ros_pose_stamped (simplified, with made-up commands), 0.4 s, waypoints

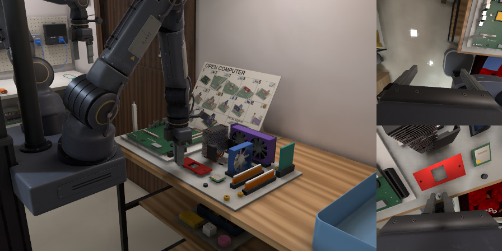R 341 -210 810, 0 0 -100, -30 -95 0, 18. L 314 347 1074, 0 0 -100, 0 -100 0, 110. Base. Camera -345 -1014 1315, 63 70 -34, 74 -67 0
right_pose: {position: {x: 0.3408, y: -0.2097, z: 0.8099}, orientation: {x: 0.988, y: -0.152, z: 0.001, w: 0.000}}
right_gripper: {position: 0.0183}
left_pose: {position: {x: 0.3140, y: 0.3470, z: 1.0735}, orientation: {x: -1.000, y: 0.000, z: 0.001, w: 0.000}}
left_gripper: {position: 0.1100}
base: {forward: 0.0000, left: 0.0000, turn_left: 0.000}

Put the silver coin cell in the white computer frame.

right_pose: {position: {x: 0.4014, y: -0.1160, z: 0.8283}, orientation: {x: 0.972, y: -0.234, z: -0.001, w: -0.002}}
right_gripper: {position: 0.0141}
left_pose: {position: {x: 0.3149, y: 0.3479, z: 1.0729}, orientation: {x: -1.000, y: 0.000, z: 0.000, w: 0.000}}
base: {forward: -0.0001, left: 0.0002, turn_left: 0.000}
